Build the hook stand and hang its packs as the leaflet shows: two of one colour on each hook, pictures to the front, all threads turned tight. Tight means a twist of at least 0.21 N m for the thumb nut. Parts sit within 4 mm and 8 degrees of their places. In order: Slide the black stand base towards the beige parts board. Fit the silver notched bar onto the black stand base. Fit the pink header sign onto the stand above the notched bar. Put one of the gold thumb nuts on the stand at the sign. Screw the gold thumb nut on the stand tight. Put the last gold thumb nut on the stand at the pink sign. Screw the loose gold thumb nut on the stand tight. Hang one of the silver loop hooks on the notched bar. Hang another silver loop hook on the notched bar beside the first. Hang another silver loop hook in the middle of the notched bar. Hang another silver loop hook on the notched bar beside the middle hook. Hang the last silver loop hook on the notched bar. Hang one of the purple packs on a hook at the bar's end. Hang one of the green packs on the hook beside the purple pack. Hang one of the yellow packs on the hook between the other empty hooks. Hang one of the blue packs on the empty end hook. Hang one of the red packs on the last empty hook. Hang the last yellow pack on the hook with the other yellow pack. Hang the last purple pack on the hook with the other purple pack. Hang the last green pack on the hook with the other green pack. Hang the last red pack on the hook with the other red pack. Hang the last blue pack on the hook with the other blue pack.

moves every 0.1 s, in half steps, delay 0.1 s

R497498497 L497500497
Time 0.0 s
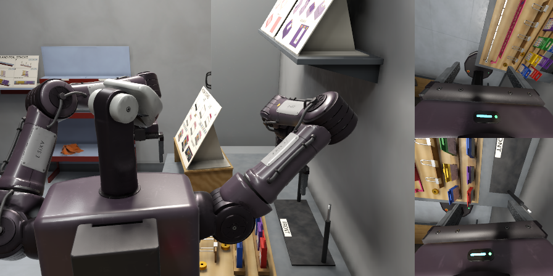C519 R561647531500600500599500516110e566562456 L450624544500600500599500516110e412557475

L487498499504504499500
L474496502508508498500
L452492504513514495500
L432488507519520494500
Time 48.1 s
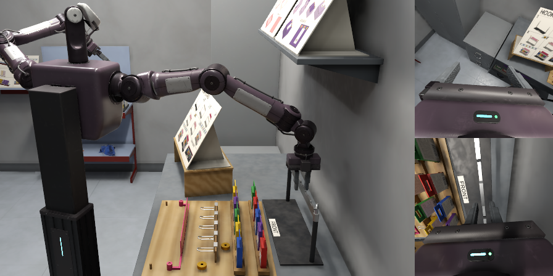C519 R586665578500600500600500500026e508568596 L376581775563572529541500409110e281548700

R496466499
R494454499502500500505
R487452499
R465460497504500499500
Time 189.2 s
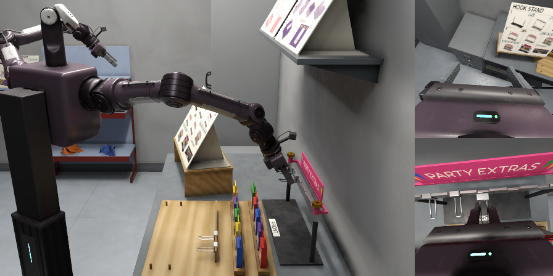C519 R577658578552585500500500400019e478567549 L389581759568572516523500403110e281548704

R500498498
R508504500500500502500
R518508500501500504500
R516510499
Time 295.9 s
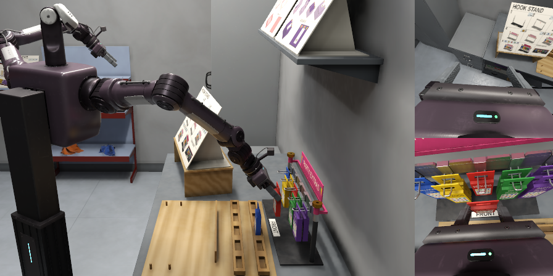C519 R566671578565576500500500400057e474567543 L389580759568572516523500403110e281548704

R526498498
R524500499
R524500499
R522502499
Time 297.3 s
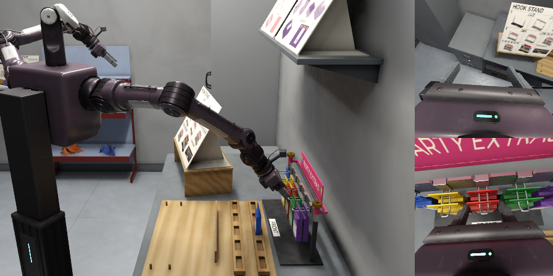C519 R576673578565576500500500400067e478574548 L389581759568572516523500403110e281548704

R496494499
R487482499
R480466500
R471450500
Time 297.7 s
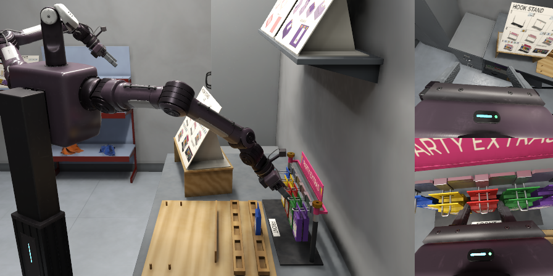C519 R576672578565576500500500400063e477572547 L390581759568572516523500403110e281548704

R465442499500500500511
R458448497
R454462494
R438482487500502500500
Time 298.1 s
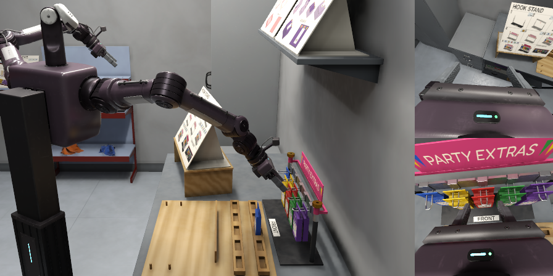C519 R569661577565576500500500400063e471564542 L389581759568572516523500403110e281548704

R420504480
R413528476500502500500
R414544472500502502500
R424554471500502502500
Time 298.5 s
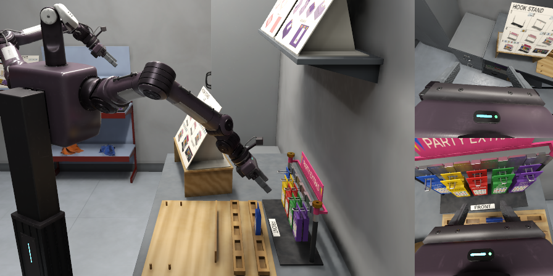C519 R553661573565576499499499400074e464557537 L389581759568572516523500403110e281548704

R435556473
R451544482500502502500
R467528489
R484514493
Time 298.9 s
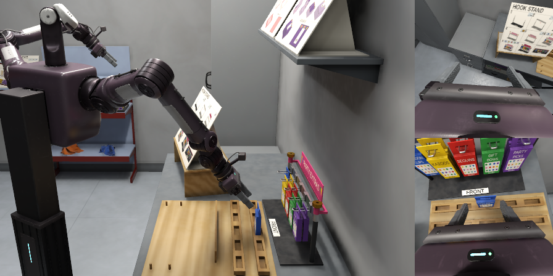C519 R539673568564577498497500400074e463556537 L389581759568572516523500403110e282548704

hold
hold
R496498499
hold
hold
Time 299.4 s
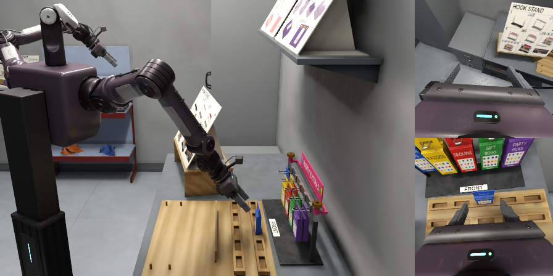C519 R537675567564577498497500400074e464556537 L389581759568572516523500403110e282548704

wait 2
R512512497
R524526497
R532538497
R536542498
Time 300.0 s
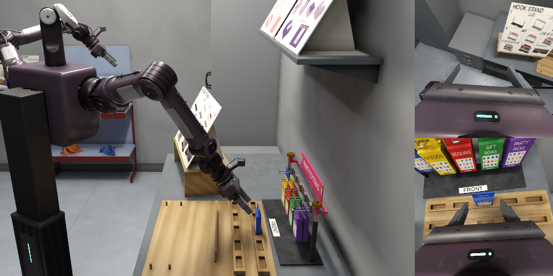C519 R540678567564577498497500400074e466559538 L389581759568572516523500403110e282548704

R529534500
R516520499
R505508497
hold
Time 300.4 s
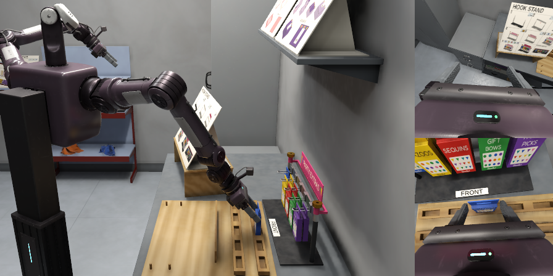C519 R547686567564577498497500400074e472566542 L390581759568572516523500403110e282548704

hold
R498498498500502498480
hold
hold
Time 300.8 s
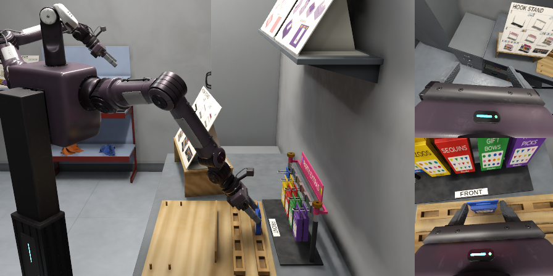C519 R547686567564577497496500400074e472566542 L389580759568572516523500403110e281548704

hold
hold
hold
hold
hold
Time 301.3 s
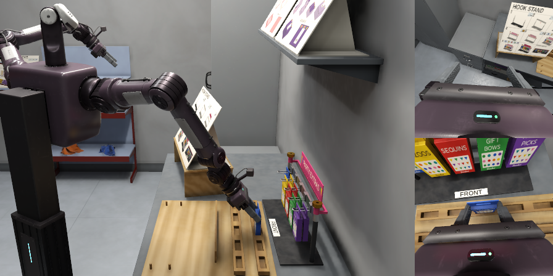C519 R547686567564577497496500400057e472566542 L389581759568572516523500403110e281548704

R498482500
R498464502
R503458516
R510460535500498500500
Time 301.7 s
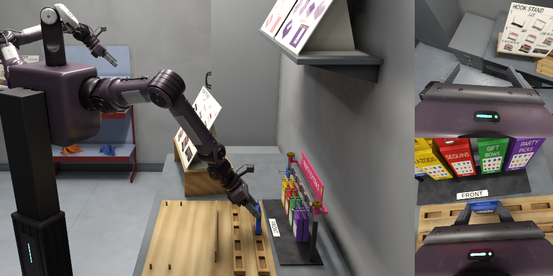C519 R547681567564577497496499400057e471564541 L390581759568572516523500403110e281548704

R519464559
R527466578
R532474589500498500500
R532480591
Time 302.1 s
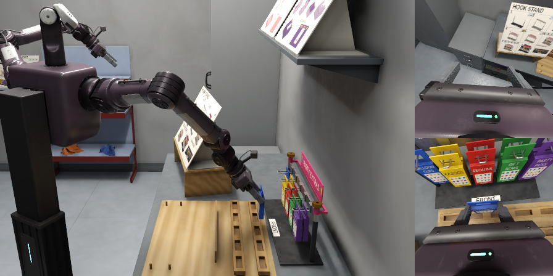C519 R552674582564577498497500400057e471565541 L389581759568572516523500403110e282548704

R532486591
R532490591502498500500
R531492587
R530492580500498500500
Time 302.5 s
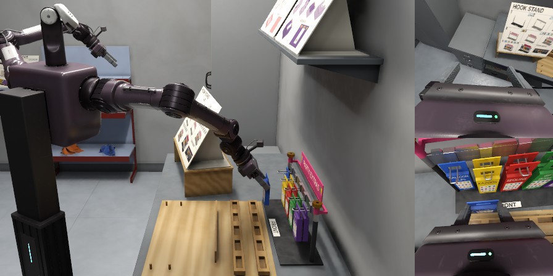C519 R560672602564577499499500400057e478575548 L390581759568572516523500403110e281548704

R521494561
R513496540
R506496517
hold
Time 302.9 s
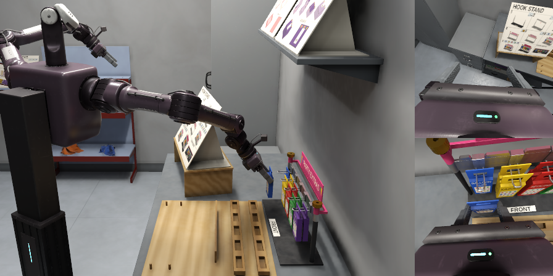C519 R565671615564577500500500400057e483583556 L390581759568572516523500403110e281548704

R496496499
hold
hold
R498498500
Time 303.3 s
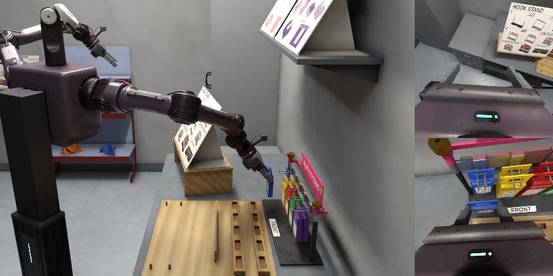C519 R564671615564577500500500400057e484583556 L389580759568572516523500403110e281548703

hold
hold
hold
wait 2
R510498498499500496500
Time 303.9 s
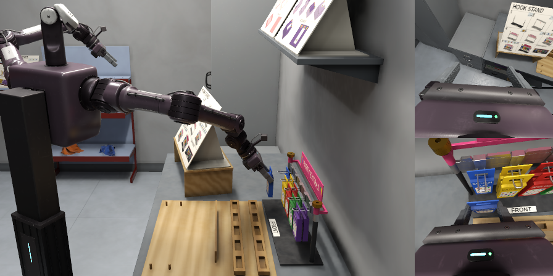C519 R565671615564577500500500400057e484583556 L389581759568572516523500403110e281548703

R524496497
R526496498499500496500
R524496499
R524500499
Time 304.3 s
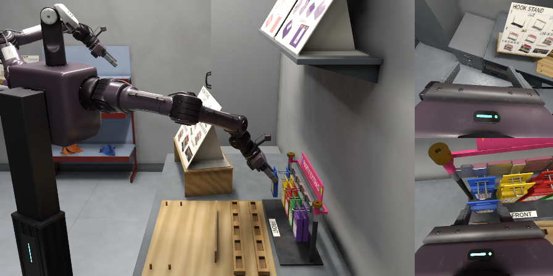C519 R570671615566575499500499400057e484584558 L389581759568572516523500403110e281548704

R524502499
R520502498
R516502499
R508500500
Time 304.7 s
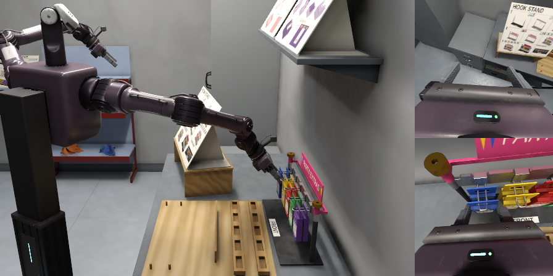C519 R575672614566575499500499400057e485587560 L389581759568572516523500403110e281548703

hold
R498498498
hold
R496498499500500500506
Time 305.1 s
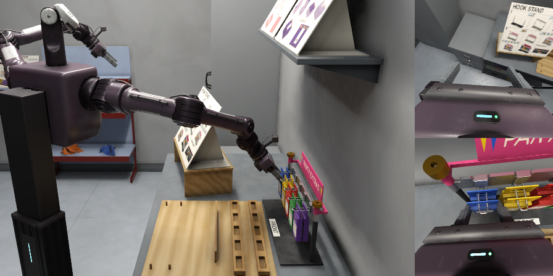C519 R576672614566575499500499400057e486587561 L389581759568572516523500403110e281548703

hold
hold
hold
hold
hold
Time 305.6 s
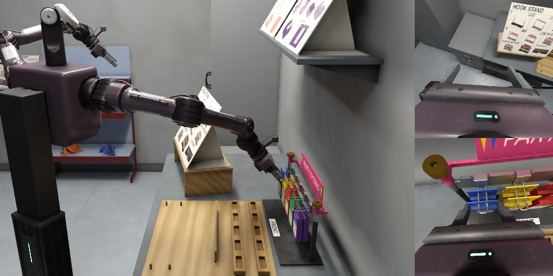C519 R576672615566575499500499400063e486587561 L389581759568572516523500403110e281548703

R496494499
R489482498
R479466498
R469450499
R463438500500500500527
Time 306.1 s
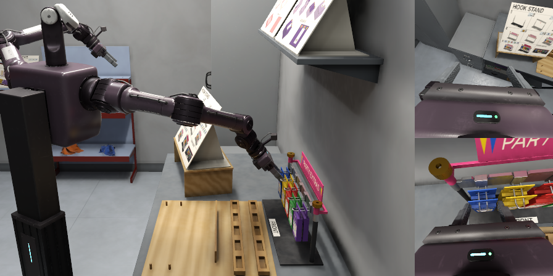C519 R574669614566575499500499400063e485585559 L390581759568572516523500403110e281548703

R459430501
R455426502
R453424500
R453424500
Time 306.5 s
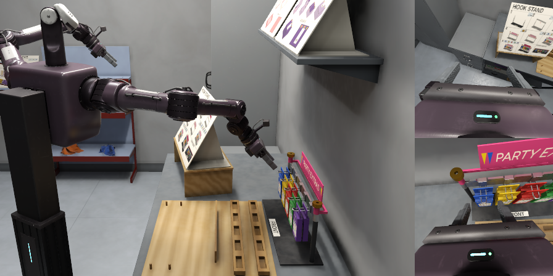C519 R566655615566575499500499400066e482579553 L389581759568572516523500403110e281548703

R461440500
R473460500
R485480499
hold
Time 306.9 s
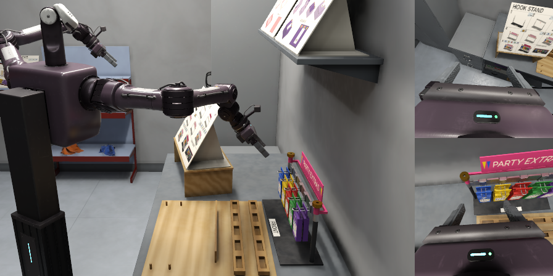C519 R558642615566575499500499400090e479575548 L389580759568572516523500403110e281548704

hold
hold
hold
hold
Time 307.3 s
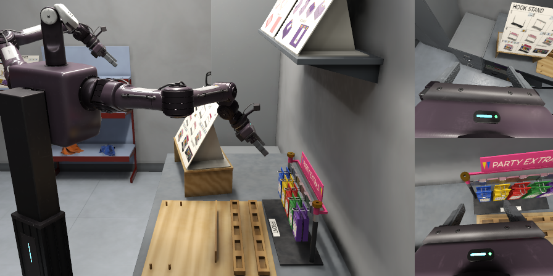C519 R558641615566575499500499400090e479575548 L390581759568572516523500403110e281548704

hold
hold
hold
hold
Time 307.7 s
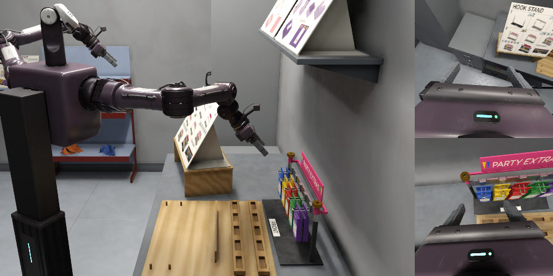C519 R557641615566575499500499400090e479575548 L389581759568572516523500403110e281548704

hold
hold
hold
hold
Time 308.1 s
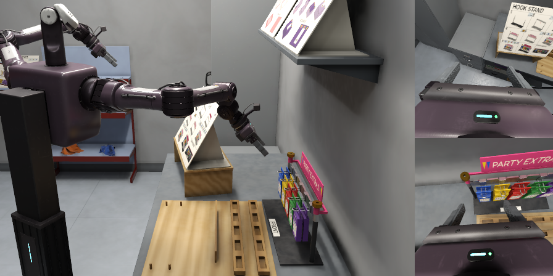C519 R558641615566575499500499400090e479575548 L389581759568572516523500403110e281548704

done
